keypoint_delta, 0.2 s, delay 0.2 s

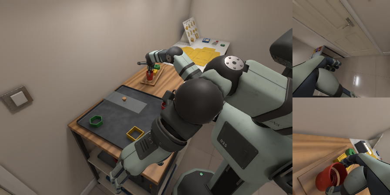R 27 608 1082, -1 100 1, 14 -1 99, 55, tips 12 5 104, 20 72 105, 5 73 105, -8 36 47. L -16 324 152, 0 100 0, 94 0 35, 81, tips 13 10 103, 18 -89 104, 3 -89 105, -11 -90 102. Base. Camera 1547, 0 63 78, 100 0 0

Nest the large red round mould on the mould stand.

R500503500501500513497501484t500513500i500494500m500494500r500500500 L500500500 B500500500
